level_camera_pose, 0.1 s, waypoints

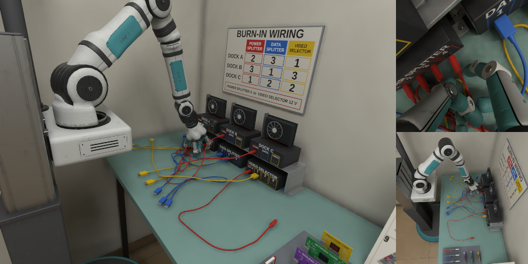R 51 475 1022, 39 88 29, -71 48 -51, 39, tips 0 28 100, 17 -6 146, 16 22 108, -16 22 109, -17 -6 146. Base. Camera 1305, 2 36 93, 100 -6 0
R513619506539588529429548449039t500500500i500500500m500500500r500500500l500500500 B500500500

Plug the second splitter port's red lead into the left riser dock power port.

R513621506540587528429549449038r501499500l501500499
